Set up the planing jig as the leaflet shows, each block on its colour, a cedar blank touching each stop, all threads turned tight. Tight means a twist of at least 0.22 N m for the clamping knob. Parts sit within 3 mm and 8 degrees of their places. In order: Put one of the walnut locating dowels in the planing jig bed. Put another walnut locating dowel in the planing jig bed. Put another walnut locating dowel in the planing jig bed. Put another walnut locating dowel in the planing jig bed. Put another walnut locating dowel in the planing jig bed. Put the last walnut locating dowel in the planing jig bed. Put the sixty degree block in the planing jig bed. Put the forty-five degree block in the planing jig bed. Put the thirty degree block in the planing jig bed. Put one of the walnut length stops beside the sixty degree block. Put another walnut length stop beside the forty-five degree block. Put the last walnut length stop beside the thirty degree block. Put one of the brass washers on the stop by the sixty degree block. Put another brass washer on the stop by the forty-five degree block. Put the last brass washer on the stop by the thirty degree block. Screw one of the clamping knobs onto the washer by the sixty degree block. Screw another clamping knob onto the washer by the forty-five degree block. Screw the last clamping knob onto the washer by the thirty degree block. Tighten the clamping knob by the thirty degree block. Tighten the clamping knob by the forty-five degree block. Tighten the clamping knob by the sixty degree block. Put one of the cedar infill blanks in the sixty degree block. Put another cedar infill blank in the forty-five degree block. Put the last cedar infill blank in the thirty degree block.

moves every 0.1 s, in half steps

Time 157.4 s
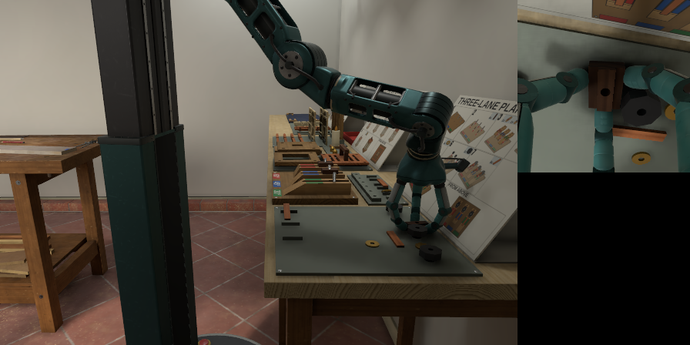C515 R577577426500600500462500407036t500476653i524514652m477513652e517497441

Rt500503499i498499499m502499499
Rt500506497i493496497m506497497
Rt500507497i492495497
Rt500506498
Rm504498499
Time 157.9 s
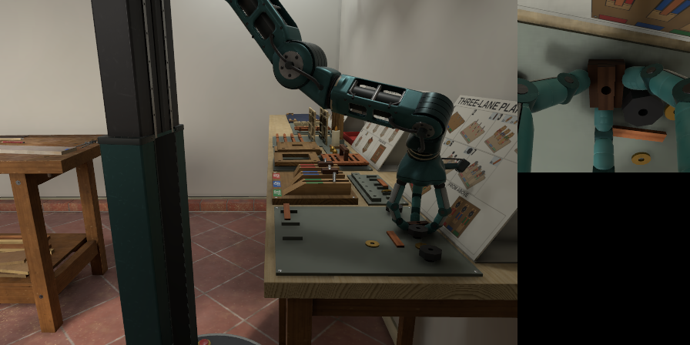C515 R577577426500600500462500407032t500478652i523513652m480512651e517497441

hold
Ri493495498
Ri493495498
hold
R500496504
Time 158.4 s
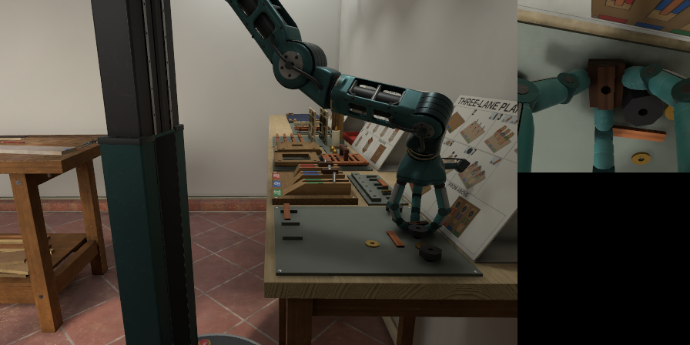C515 R577577426500600500462500407032t500478652i523513652m480512651e517497441

R501494508
R499494513500504500500i494495497
R493492520500508500500i494495497
R480492526500510500500i494495497
R469496528500510500500i494495498
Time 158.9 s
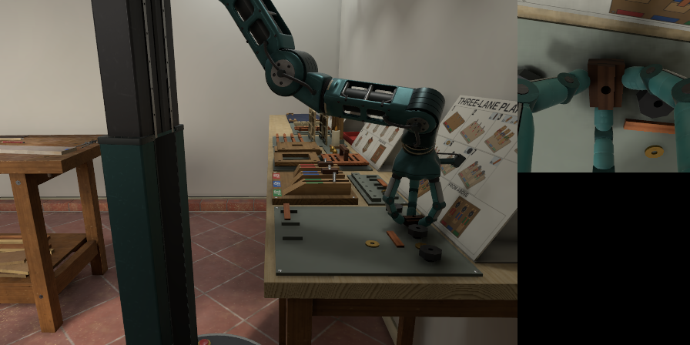C515 R575575430500600500458500409032t500478652i523513652m480512651e512502446

R459500526500510500500i494494498
R455502521500510500500i494494498
R462506512500508500500i494494497
R474508505i494494497
R487508501500502500500i494494497m503498499
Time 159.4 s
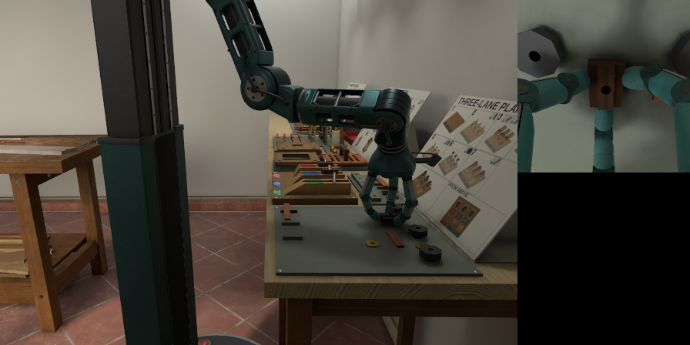C515 R565576435501600500451500413032t500478652i523513652m480512651e500508452

R494508500i494494497
Ri494494497
Ri494494497
Ri494494497
Rt500506498i494494497
Rt500505498i495495498m502499499
Rt500502500i498498500m501500500
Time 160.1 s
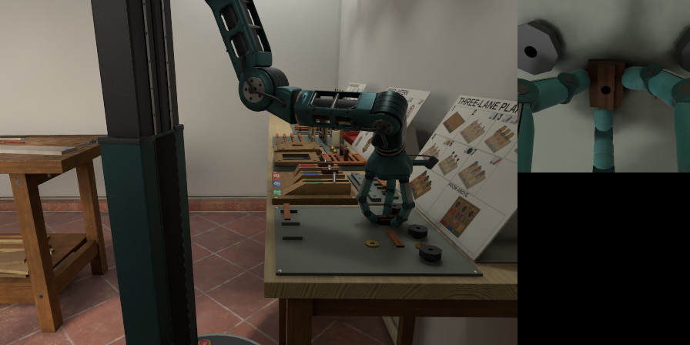C515 R564577435500600500451500413032t500478652i523513652m480512652e499509452

Rt500499500i501500500m499500500
Rt500498500i501501500m499501500
Ri502501500m498501500
Rt500498500i502501500m497501500
Rt500493500i505503500m495503500
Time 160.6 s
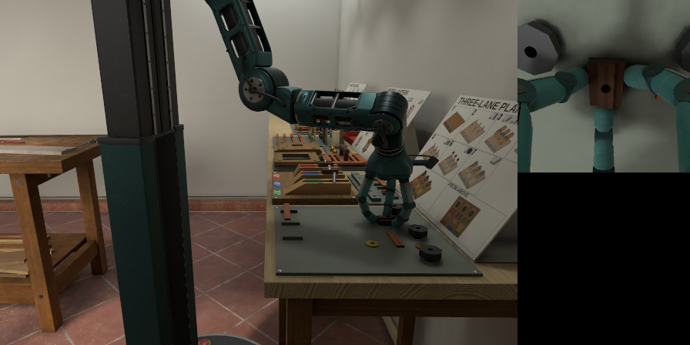C515 R564577435501600500451500413037t500475652i525515652m478513652e499509452

Rt500491500i505503500m494504501
Ri503502500
Rm496502501
hold
hold
hold
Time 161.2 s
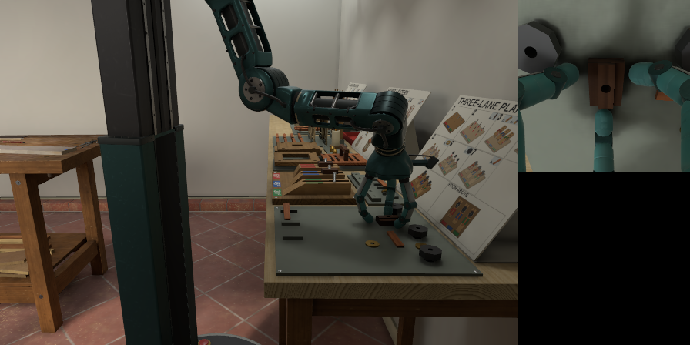C515 R564577435501600500451500413051t500466652i530517652m471516653e499509452

R500494500
R500488500
R500482500500496500500
R500480500501490502500
R504484498500476500500
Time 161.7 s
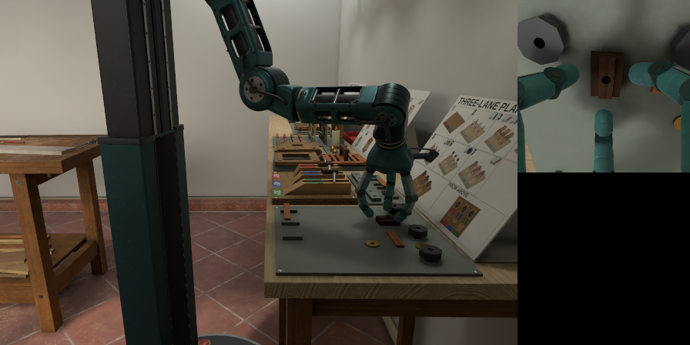C515 R564573435500600500456500410051t500466652i530517652m471517653e499509452

R510490498500460500500
R514496498500440500500
R517498499500424500500
R517500499499418503500
R517500499499420503500
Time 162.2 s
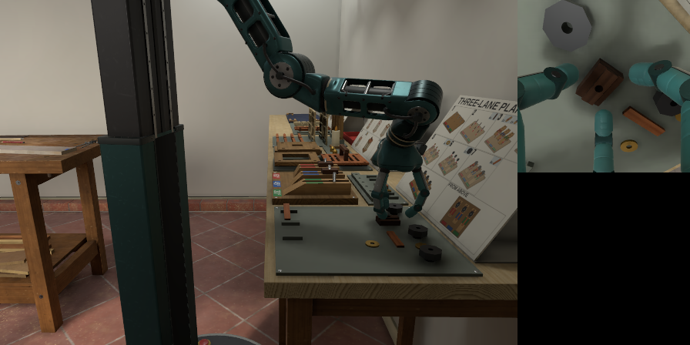C515 R568572434500600499519499402051t500466652i530517652m471517653e512502447

R515498500500430500500
R511498500502444499500
R506500500500468500500
hold
hold
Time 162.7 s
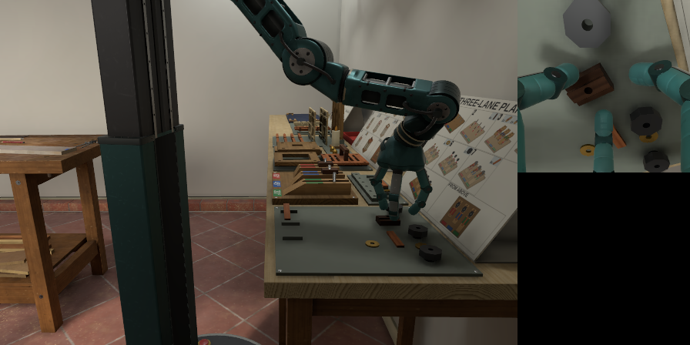C515 R570572435500600500551500414051t500466652i530517652m471517653e522495445

R500498500
hold
hold
R500510500
R501518502500502500500
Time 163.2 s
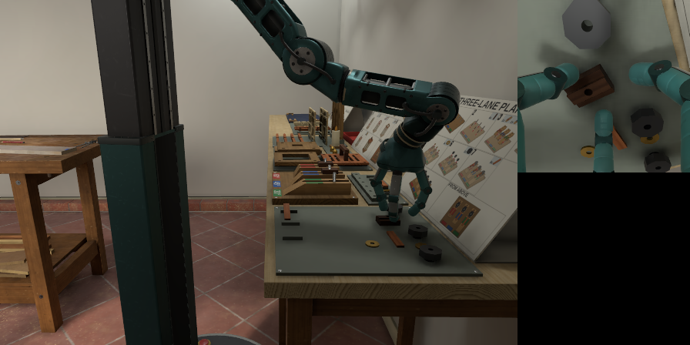C515 R570574435500600500551500414051t500466652i530517652m471517653e522495445

R501518502
R500516500
R500514500
R500510500
hold
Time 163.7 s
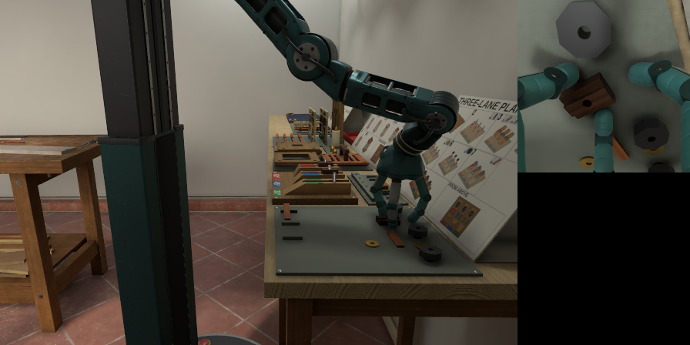C515 R570577435500600500550500413051t500466652i529517652m471517653e524493444

hold
Rt500503500i498499500m503499500
Rt500505500i496498500m505497500
Rt500505500
Rt500505500i496498500m505497500
Rt500505500i496498500m505497500
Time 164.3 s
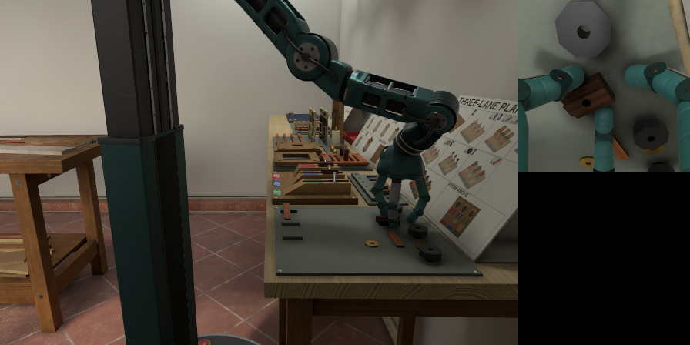C515 R570577435500600500550500413041t500472652i526515652m475514653e524493444

Rt500505500i496498500
Rt500505500i496498500m505497500
Rt500499500i496498500m501500500
Rt500499500i496498500
Ri496498500
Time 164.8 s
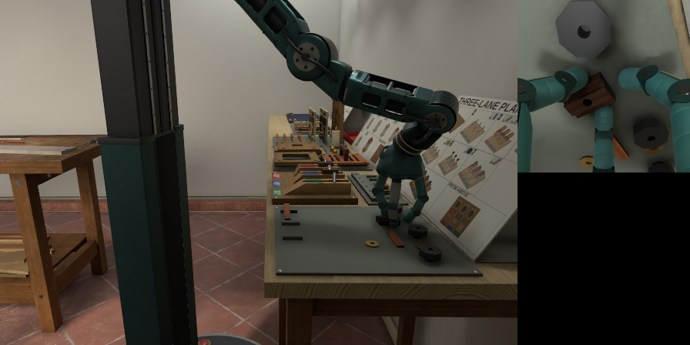C515 R570577435500600499550499413034t500474653i520512652m477513653e524493444

Ri496497500
Ri496497500
Ri496497500
Ri496497500
Ri495497500
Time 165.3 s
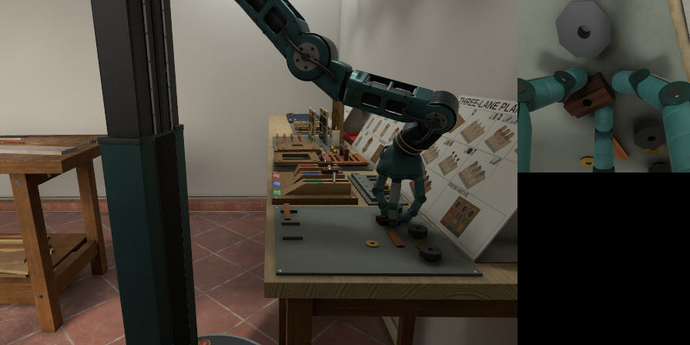C515 R570577435500600500550500413030t500474653i515508653m477513653e524493444

Ri495497500
Ri495497500
Ri495497500
Ri495497500
R500502500t500504499i497498498m504497498
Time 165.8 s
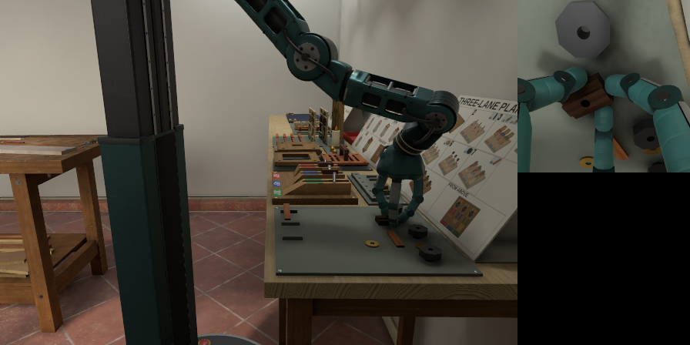C515 R571577435500600500550500413025t500474653i508505653m477513653e524493444

Rt500508497i495497496m509495496
Rm509494496
Ri495497497
Rm508495497
Ri496498498m508494497
Rm508494497
hold
Rm507494497
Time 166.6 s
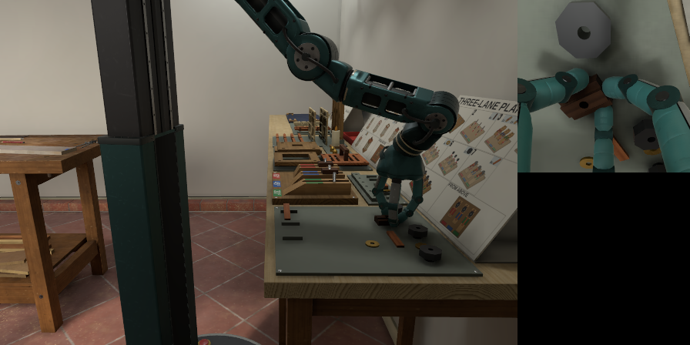C515 R570577435500600500550500413021t500476652i507504651m479512652e524493444

R500498500500500496500m507494497
R497494499501500487500m507494497
R494490500500500480500m507494497
R491488499500500474500m507494497
R489488500500500470500m507493497
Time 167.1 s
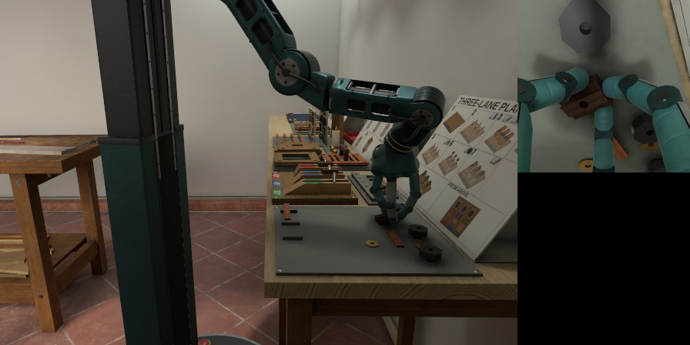C515 R570575435514599500549493413021t500476652i507504651m479512652e513502448

R487488501499500466500m507493497
R487488501498500464500m507493497
R487490501499500461500t500507498i497498498m507493497
R487490501499500461500m507493497
R485492500499500461500m507493497
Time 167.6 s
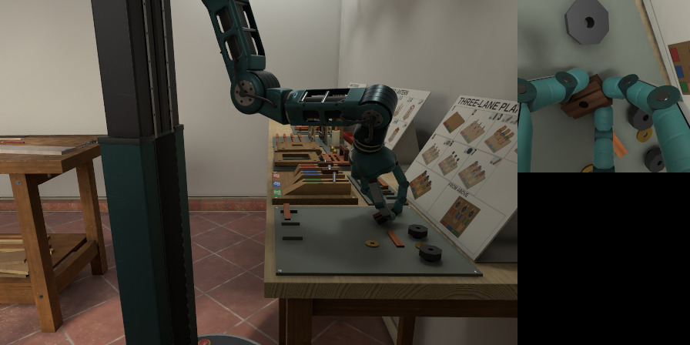C515 R567572435547588500544476413021t500476652i507504651m479512652e492511455

R485494500500500463500m507493497
R485494500500500463500m507493497
R485496500499500461500i497498499m507493497
R483498501499500461500m507493497
R483498501500500463500m507493497
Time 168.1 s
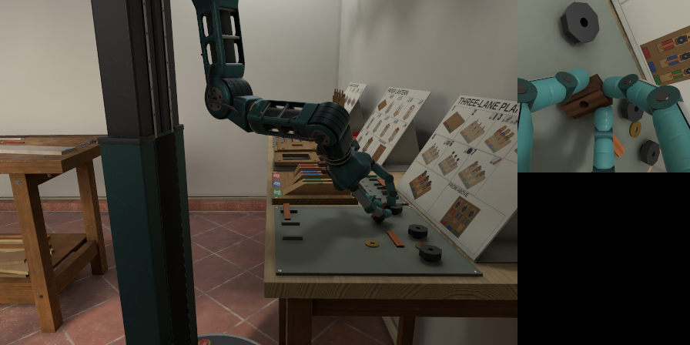C515 R564570435575566500533462413021t500476652i507504652m479512652e478514463

R483500501500500463500i497498498m507493496
R483502501499500461500m507492496
R483502501499502461500i498499498m507492496
R485502500500500463500i498499499m507493497
R485504500500500465500m507492497
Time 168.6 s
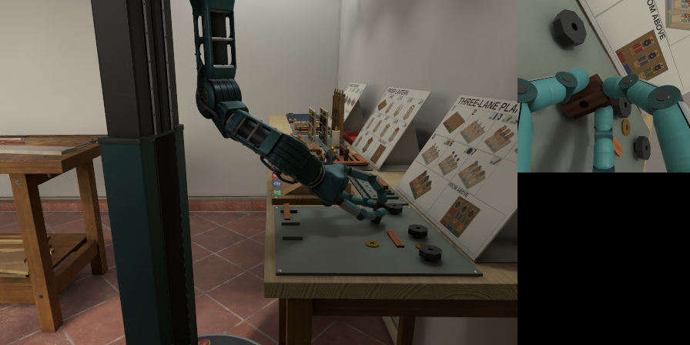C515 R560569435594535500517453413021t500476653i507504651m479512652e472514468

R487504499499500468500m507492497
R487506501499500472500m507492497
R492506501498500479500m507492496
R494504500498500486500m507492496
R497500499499500492500m507492496
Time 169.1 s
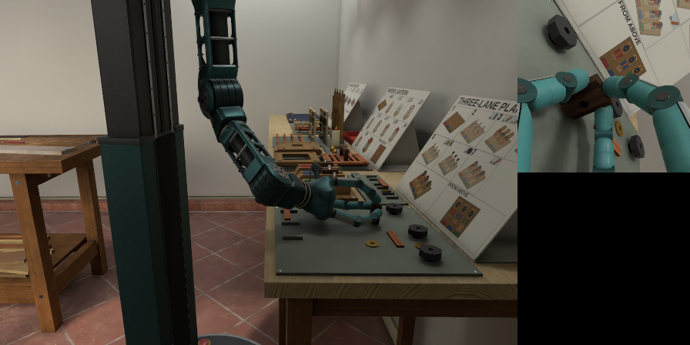C515 R557569435599512500505450414021t500476653i507504652m479512652e474514465

R500500500m506492497
Rm506492497
Ri498499499m506492497
Rm507492496
R498502501m507492496
R498504501m507492496
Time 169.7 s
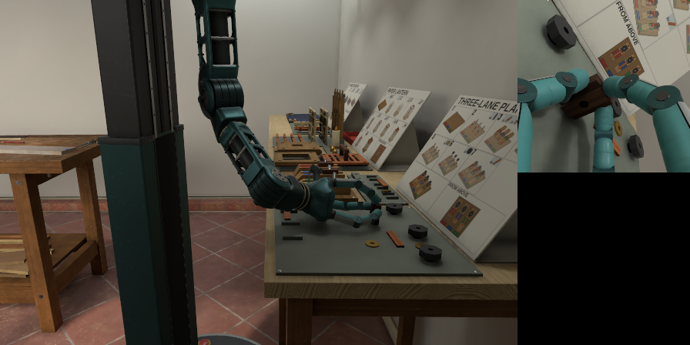C515 R557570435599510500505450414021t500476653i507504652m479512652e474514465

R500504500m506492497
Rm506492497
Rm506492497
Rm507492496
Rt500505498m505494498
Rt500502499i499500500m502498499
Rt500499500i501500500m499500500
Rt500499500i501501500m499501500
Rt500498500i502501500m498501500
Rt500498500i503502500m498501500
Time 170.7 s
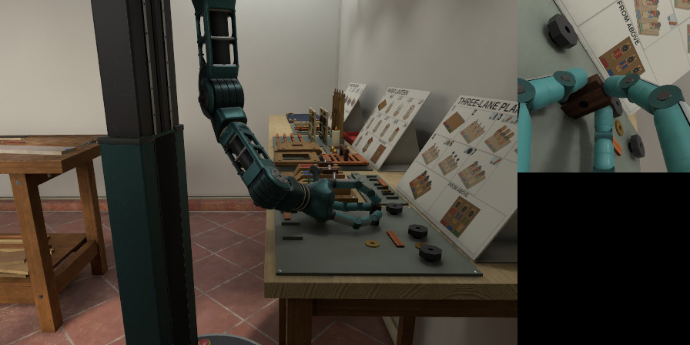C515 R557570435599510500505450414025t500474653i508505652m477513653e474514464

Rt500494500i507504500m495503500
Rt500490500i516509500m491505500
Rt500490500i520511501m491505500
Rt500495500m495503500
Rt500500499m499500500
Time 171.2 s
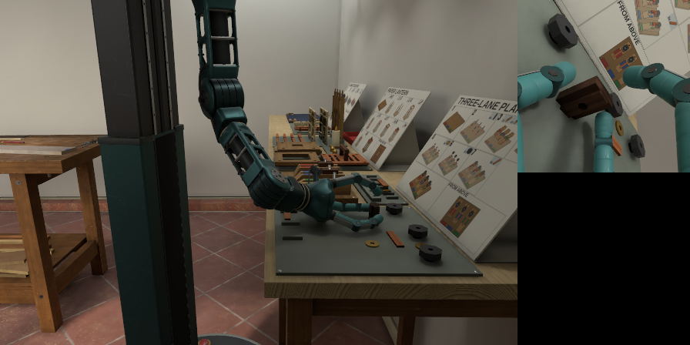C515 R557570435599511500505450414054t500463653i527515653m468519653e474514464

Rt500502500i504502500
Rt500501500
Rm501499500
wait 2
R502496499502500510500
R502494499502500521500
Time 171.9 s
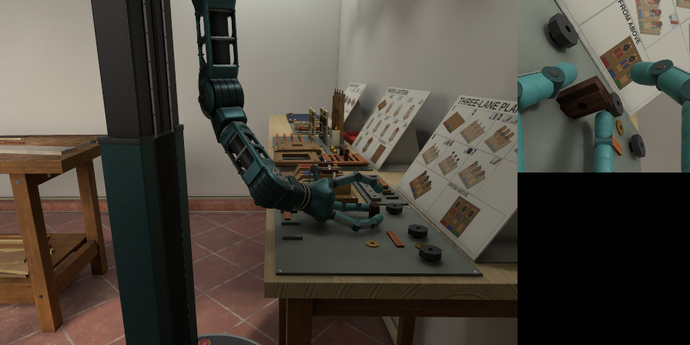C515 R557570434599514500507450413054t500465653i531518653m469518653e474514465

R503494501501498528500
R503496501501500532500
R503498501500500537500
R502500499500500537500
R501502497500500537500
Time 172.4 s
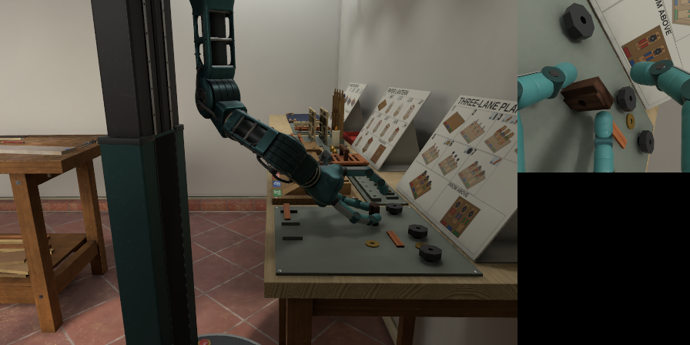C515 R557570435590544500522455413054t500465653i531518653m469518653e472514469

R502502499500500537500
R502502499500500537500
R500506500500500537500
R498508501500500537500
R497508499501500534500
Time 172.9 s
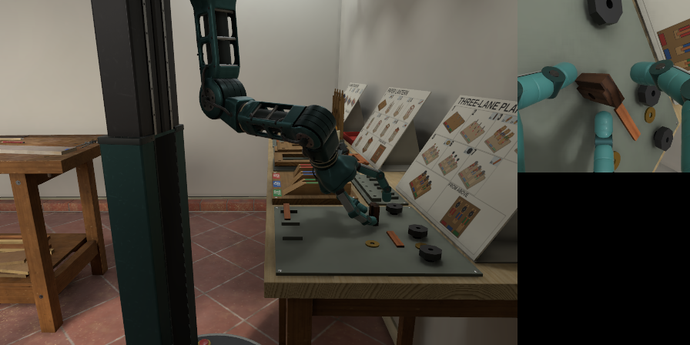C515 R557572435569572500536465414054t500465653i531518653m469518653e476514464

R496506500502500530500
R494506500499500524500
R489506500501500517500
R486506502502500510500
R487504499500500504500
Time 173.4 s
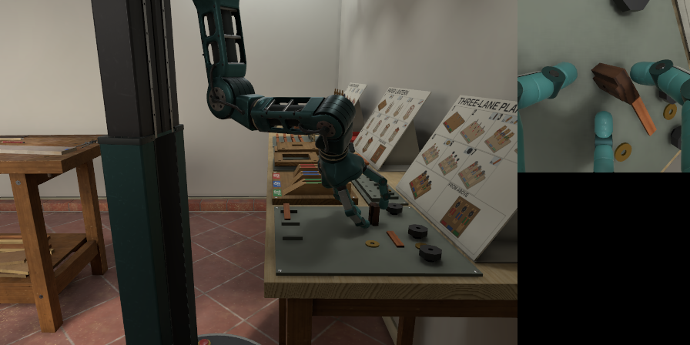C515 R554574435553585500542474413054t500465653i531518653m469518653e480514461

R487502499
R487500501
R487500501
R487498499
R487498499
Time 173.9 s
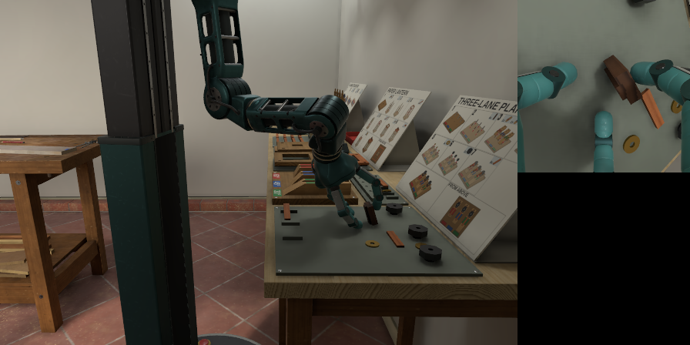C515 R550574435553585500542473413054t500465653i531518653m469518653e478514463

R489494500
R492490501501502502500
R496488502506514508500
R501488502508526514500
R504486500509532516500
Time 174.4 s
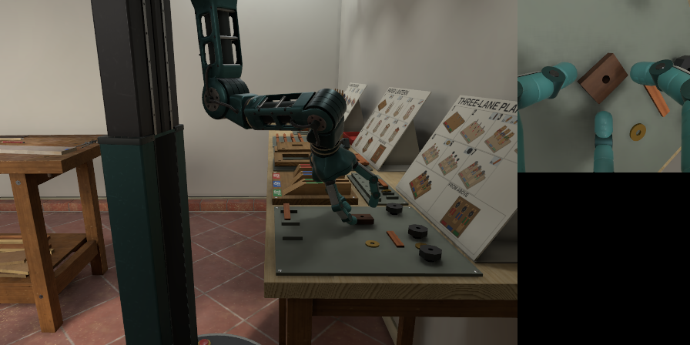C515 R548572435548588497535479409054t500465653i531518653m469518653e477514463

R504488500509534516500
R504488500511532515500
R503488501511532515500
R503490501509534516500
R502494499509534516500
